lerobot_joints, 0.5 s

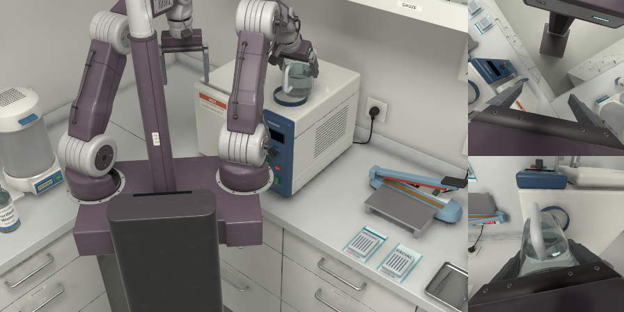R joints 22 18 102 -11 28 18, 514 -393 451, 46 -28 -84, 52 86 0, 101. L joints -34 27 68 0 85 34, 406 -43 501, 0 0 -100, 0 100 0, 110. Torso joints 924. Camera -985 -134 1283, 79 -2 -61, -5 -100 -3
{"right_j1.pos": 21.6, "right_j2.pos": 18.4, "right_j3.pos": 102.1, "right_j4.pos": -11.2, "right_j5.pos": 27.7, "right_j6.pos": 17.9, "right_grip.pos": 91, "left_j1.pos": -33.6, "left_j2.pos": 26.9, "left_j3.pos": 67.9, "left_j4.pos": -0.1, "left_j5.pos": 85.2, "left_j6.pos": 33.6, "left_grip.pos": 100, "t1.pos": 924.2}

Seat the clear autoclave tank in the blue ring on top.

{"right_j1.pos": 18.7, "right_j2.pos": 23.8, "right_j3.pos": 96.5, "right_j4.pos": -11.3, "right_j5.pos": 27.4, "right_j6.pos": 17.8, "right_grip.pos": 82, "left_j1.pos": -33.7, "left_j2.pos": 26.6, "left_j3.pos": 68.3, "left_j4.pos": -0.1, "left_j5.pos": 85.1, "left_j6.pos": 33.7, "left_grip.pos": 100, "t1.pos": 924.4}
